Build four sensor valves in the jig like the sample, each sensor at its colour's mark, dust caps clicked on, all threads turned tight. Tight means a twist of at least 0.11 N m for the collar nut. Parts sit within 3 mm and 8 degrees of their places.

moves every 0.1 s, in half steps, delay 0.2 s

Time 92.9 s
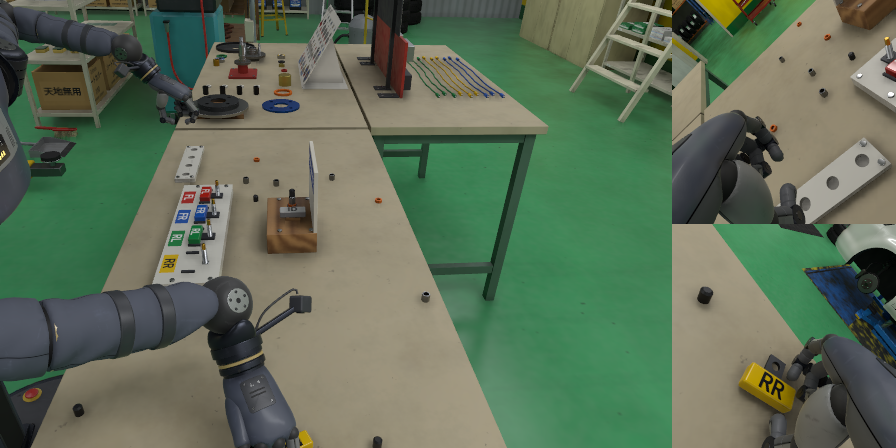C532 R485658352503600496552494415023t517521607i517573607m506543574r490540566l479540559e409586330 L399626572506600500400506501014t518474606i518433608m506456574r490460566l479461559e294565578

hold
R500500500t500505500i500495500
Ri500495500
Ri501495500
Rt501501500i501495500
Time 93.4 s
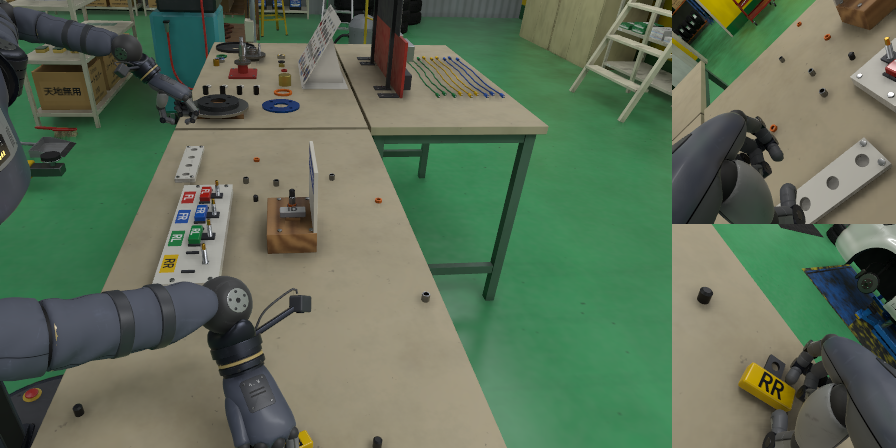C532 R485657352503600496552494414016t517525607i517568608m506543574r490540566l479540559e409586330 L399627572506600500400506501014t518474606i518433608m506456574r490460566l479461559e294565578

Rt501502500i501495500
Rt501504500i500499500
Rt500502498i500497498r500500499
Rt500505497i501494496m500500497r500500497l500500498
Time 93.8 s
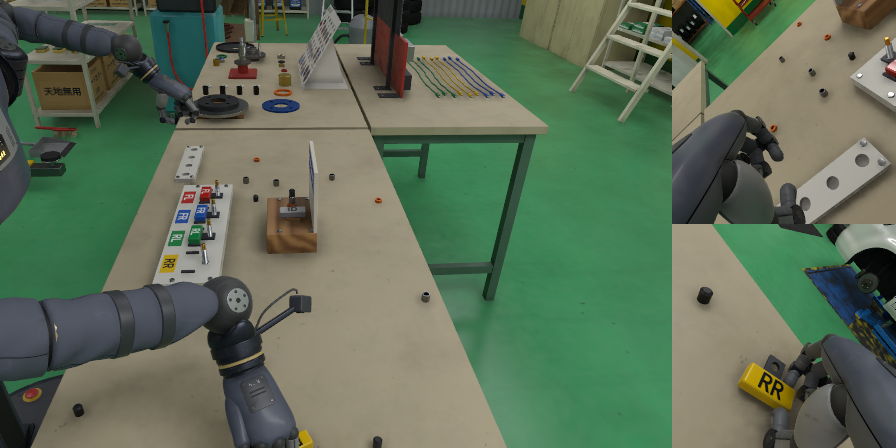C532 R486657352503600496551494414011t518527607i518563608m506543574r490540566l479540559e409586330 L399627572506600500400506501014t518474606i518433608m506456574r490460566l479461559e294565578

Rt500507496i502491495
Rt500507497m500500497r500500497l501500497
R500496500t500508497i501490496m500500497r500500497
R500490500m500500497l501501498
